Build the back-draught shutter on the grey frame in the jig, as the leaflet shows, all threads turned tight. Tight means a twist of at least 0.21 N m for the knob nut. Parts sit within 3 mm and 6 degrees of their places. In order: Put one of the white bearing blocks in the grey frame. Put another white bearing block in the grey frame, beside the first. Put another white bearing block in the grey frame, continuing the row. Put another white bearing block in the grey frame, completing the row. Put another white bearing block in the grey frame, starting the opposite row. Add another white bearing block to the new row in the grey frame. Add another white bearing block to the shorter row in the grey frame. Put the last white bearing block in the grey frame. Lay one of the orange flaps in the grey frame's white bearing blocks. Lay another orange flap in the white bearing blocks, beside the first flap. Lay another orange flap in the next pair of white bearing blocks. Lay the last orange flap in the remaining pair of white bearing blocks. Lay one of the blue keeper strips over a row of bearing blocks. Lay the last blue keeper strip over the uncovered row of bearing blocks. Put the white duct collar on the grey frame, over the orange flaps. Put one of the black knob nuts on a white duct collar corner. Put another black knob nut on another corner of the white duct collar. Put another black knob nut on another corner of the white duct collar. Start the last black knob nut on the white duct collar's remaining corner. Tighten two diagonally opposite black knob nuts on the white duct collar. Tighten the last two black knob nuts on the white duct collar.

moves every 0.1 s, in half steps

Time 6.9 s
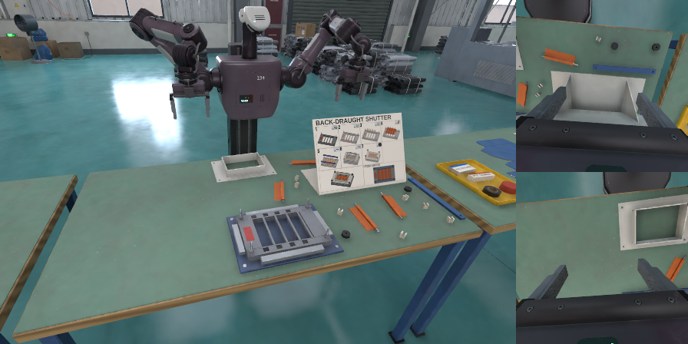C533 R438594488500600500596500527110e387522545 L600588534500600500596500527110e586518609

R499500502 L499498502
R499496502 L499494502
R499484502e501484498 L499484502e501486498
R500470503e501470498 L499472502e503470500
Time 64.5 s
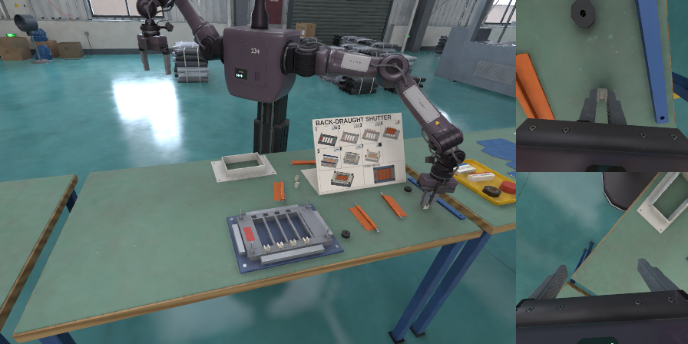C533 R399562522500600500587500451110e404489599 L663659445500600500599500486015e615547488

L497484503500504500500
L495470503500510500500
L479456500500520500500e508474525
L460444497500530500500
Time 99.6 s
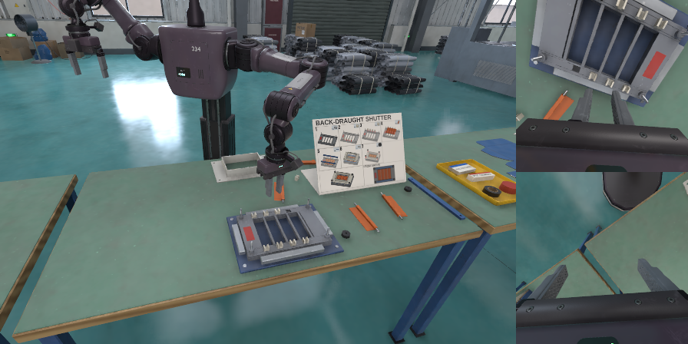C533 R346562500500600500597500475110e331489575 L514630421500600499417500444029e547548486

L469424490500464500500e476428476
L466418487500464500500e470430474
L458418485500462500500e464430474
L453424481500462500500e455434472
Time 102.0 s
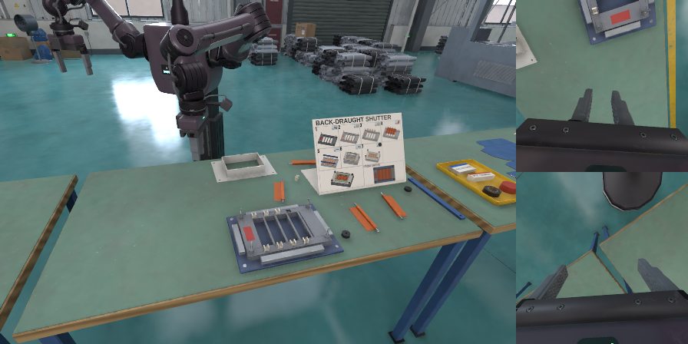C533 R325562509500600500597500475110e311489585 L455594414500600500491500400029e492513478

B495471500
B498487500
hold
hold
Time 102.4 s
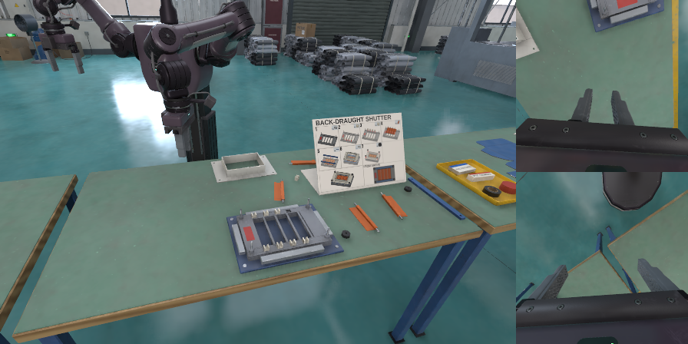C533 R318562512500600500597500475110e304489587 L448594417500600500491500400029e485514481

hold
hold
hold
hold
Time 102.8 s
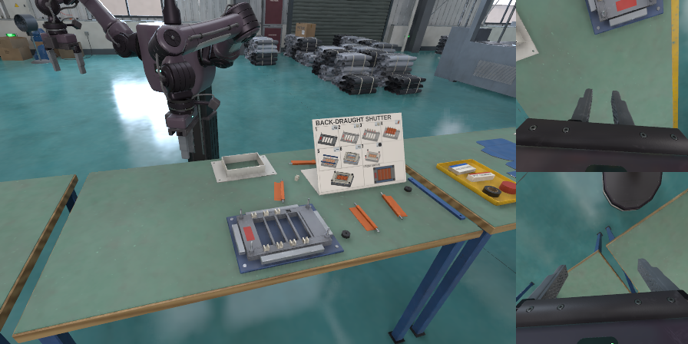C533 R319562512500600500597500475110e304489587 L450595416500600500491500400029e485513481

hold
hold
hold
L506500505500494500500
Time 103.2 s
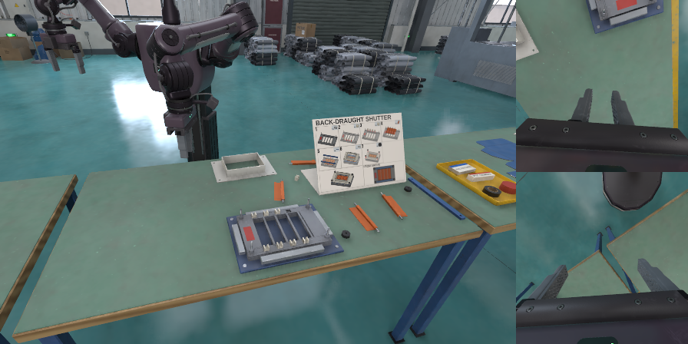C533 R319562512500600500597500475110e304489587 L449595416500600500491500400029e485513481

L506500511500488500500
L513502516500478500500
L521504521500468500500
L526508522500464500500
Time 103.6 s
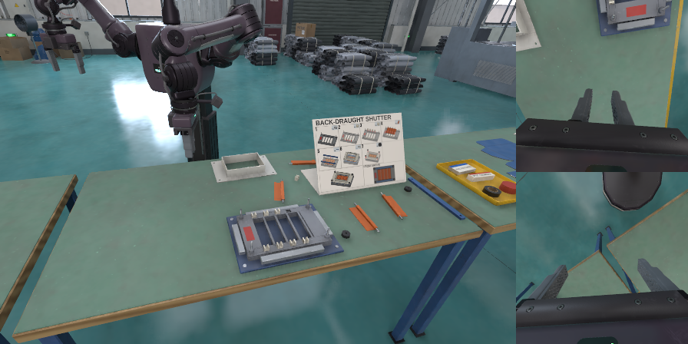C533 R319562512500600500597500475110e304489587 L452595419500600500507500400029e490514482

L526510525500464500500
L526512525500464500500
L526510525500464500500e525502514
L525512527500464500500e523494517
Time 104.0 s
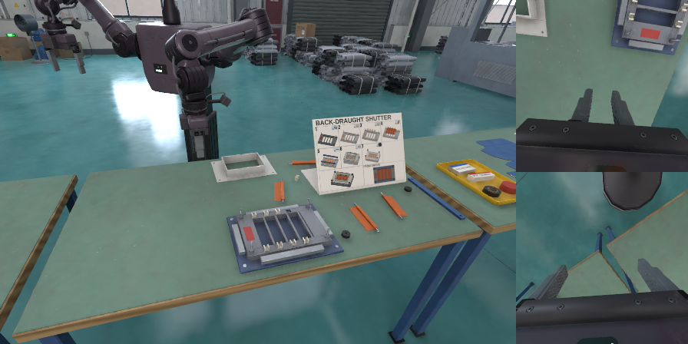C533 R319562512500600500597500475110e304489587 L458598424500600500535500406029e497516486

L526512528500462500500e527502515
L527514526500462500500e528510514
L532518525500464500500
L532522525500464500500
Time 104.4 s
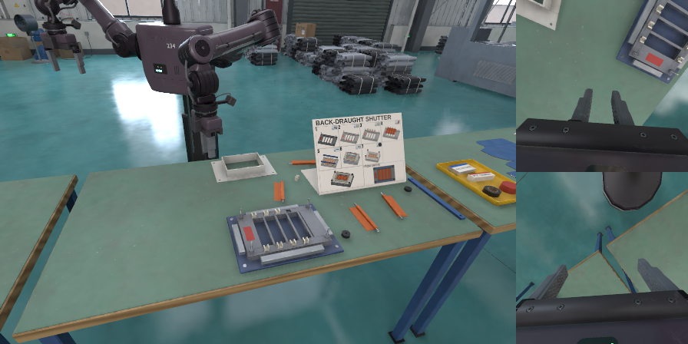C533 R319562512500600500597500475110e304489587 L464602429500600500560500420029e505518490

L530524523500464500500
L531528522500464500500
L531532522500464500500
L533534523500464500500
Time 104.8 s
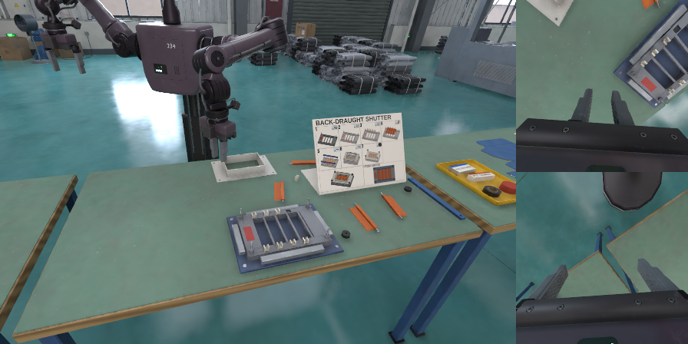C533 R319562512500600500597500475110e304489587 L471608434500600500580500440029e512523494

L536532526500462500500
L539530528500462500500
L542530531500464500500
L547530535501464498500
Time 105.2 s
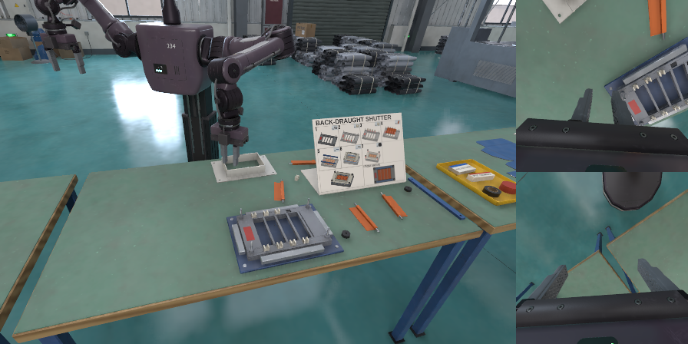C533 R319562512500600500597500475110e304489587 L479615439500600500594500465029e519529499

L550530537500464497500
L553530540497464497500
L556532543497464497500
L559534545497464497500
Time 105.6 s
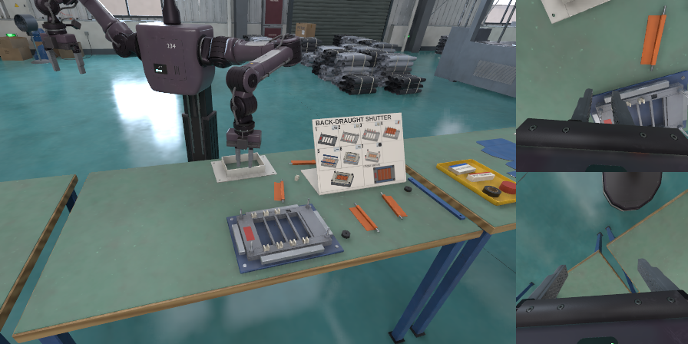C533 R319562512500600500597500475110e304489587 L491623447502600499600498493029e527537509

L562534548497464497500
L566536549495464496500
L569538552495464496500
Re501498496 L569538554495464496500e519526569
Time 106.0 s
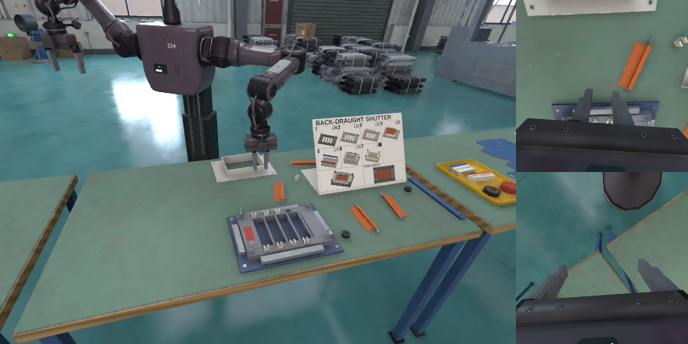C533 R319562512500600500597500475110e304489587 L506631458504600497598496521029e534547525

L572538554495464496500e515510568
L582540561495460496500e514502576
L577536558493462496500
L569536554493464496500
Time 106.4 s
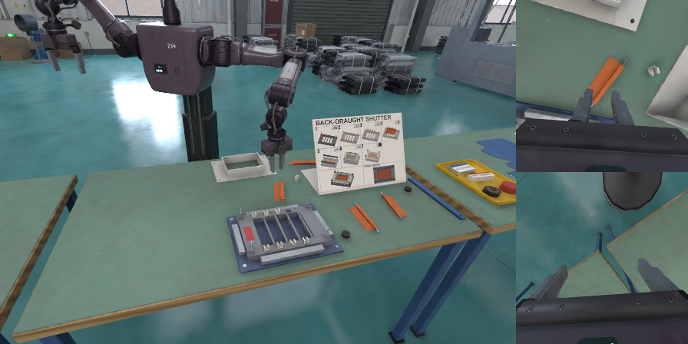C533 R319562512500600500597500475110e304489587 L523640470508600494588496548029e536549541

L566536552494464498500
L563534549494464498500
L560532547494464498500
L554530544493466499500
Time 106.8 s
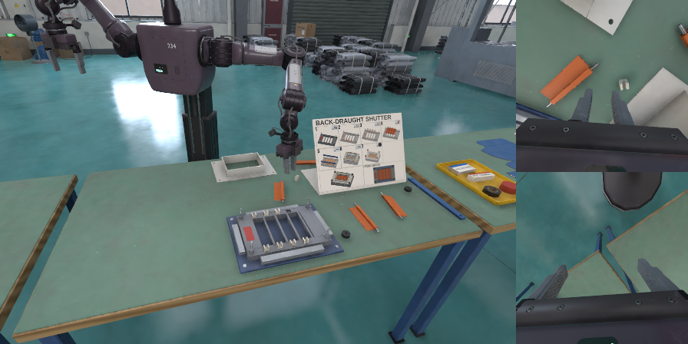C533 R319562512500600500597500475110e304489587 L537648480511599493571497570029e536550553

L548526539494468500500e494512537
L535520530496474499500
L520512517496484499500
L508506509
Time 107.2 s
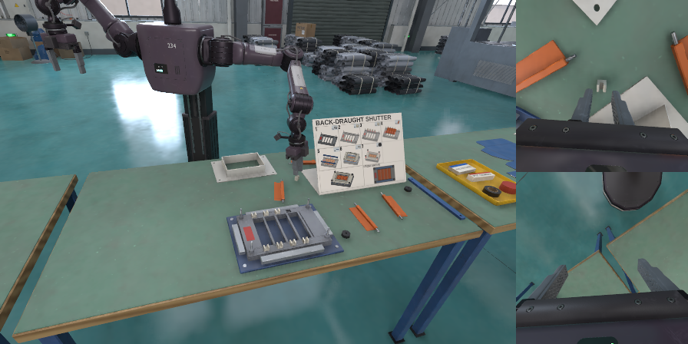C533 R319562512500600500597500475110e304489587 L546653487513599491556500583029e535551559

L500500503500498500500
hold
hold
hold
hold
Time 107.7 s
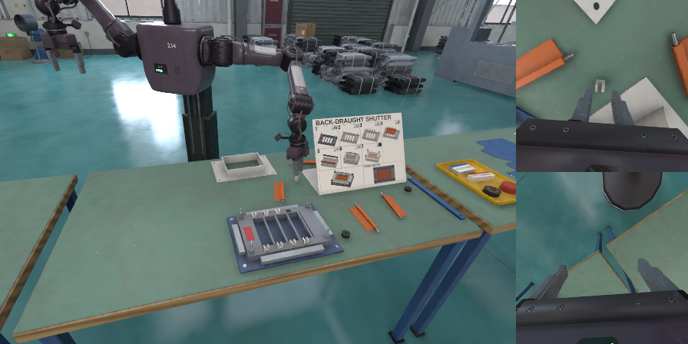C533 R319562512500600500597500475110e304489587 L546653487513599492555500583029e535551559

L497510500
L494520498
L494524498
L497524500
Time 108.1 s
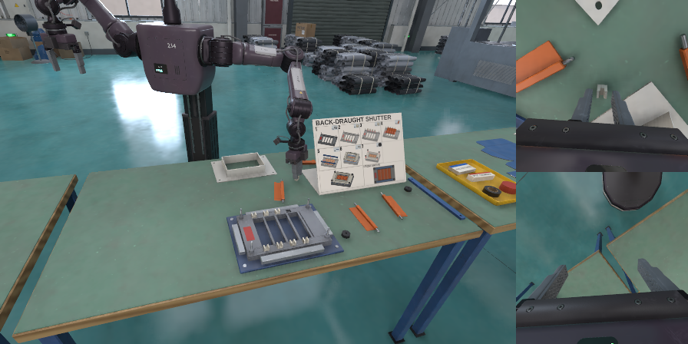C533 R319562512500600500597500475110e304489587 L545658486513599492556500583029e536552557

L499514502
hold
hold
hold
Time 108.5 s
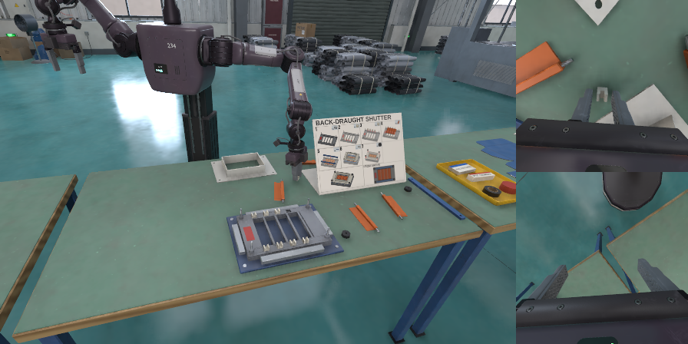C533 R319562512500600500597500475110e304489587 L545659486513599492556500583029e536552556

L497498503500498500500
L499498502500498500471
L499498502
hold
